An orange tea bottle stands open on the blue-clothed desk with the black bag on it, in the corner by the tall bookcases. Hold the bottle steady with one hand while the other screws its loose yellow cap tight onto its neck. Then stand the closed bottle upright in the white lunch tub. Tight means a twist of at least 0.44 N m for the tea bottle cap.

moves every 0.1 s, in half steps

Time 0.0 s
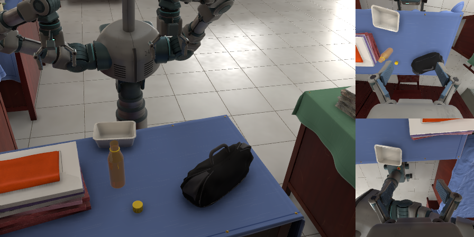C536 R401640516499600500405500470096e336624541 L496628516500600501595500531096e540597579

R501496504 L501498504
B498503506
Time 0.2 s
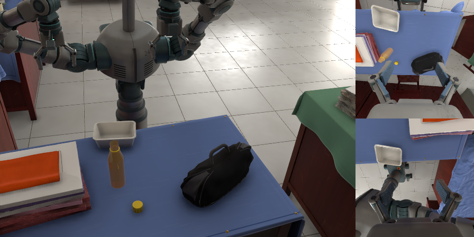C536 R401640516500600500405500469096e336624541 L496628516500600501595499531096e540597579

B493509521
R506496504 B487516539
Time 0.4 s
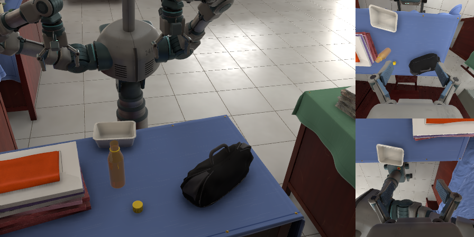C536 R406641516500600501406500466096e340624540 L500629520501600502594499535096e543597583

B482522551
B481524555
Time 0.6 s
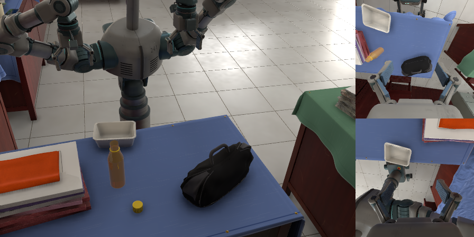C536 R419641519500600501409500458096e350623536 L513628531500600501591499542096e549597596

B483522549
B488515536
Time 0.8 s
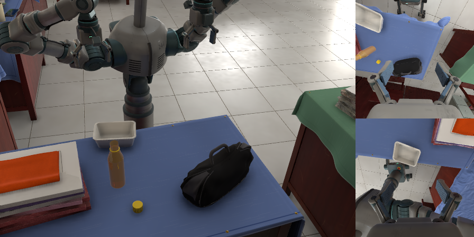C536 R429640522499600500412499453096e361623534 L523628540499600501588500547096e555597610

B494506517
hold
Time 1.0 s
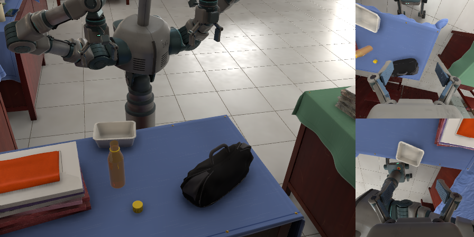C536 R435640525498600500413498450096e364624534 L527628545499600500587501550096e555597614

hold
hold
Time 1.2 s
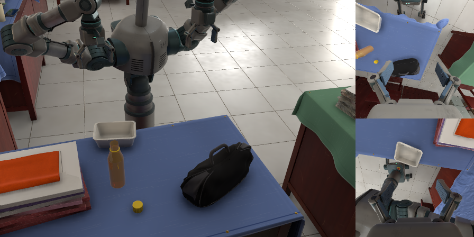C536 R432641522499600500413499450096e363625534 L524629543500600501587500550096e554597613

hold
hold
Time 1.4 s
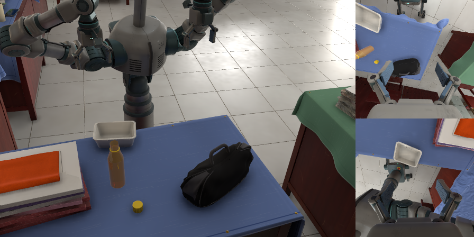C536 R430641522500600501413500450096e363624533 L523628542500600501587499550096e554597613

hold
hold
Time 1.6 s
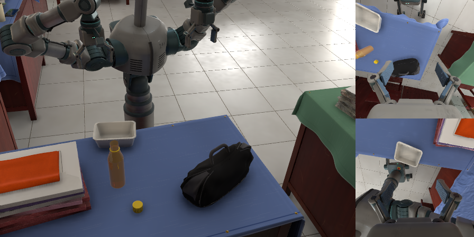C536 R432641522500600500413500450096e363624534 L524628543500600501587499550096e555597614

hold
hold
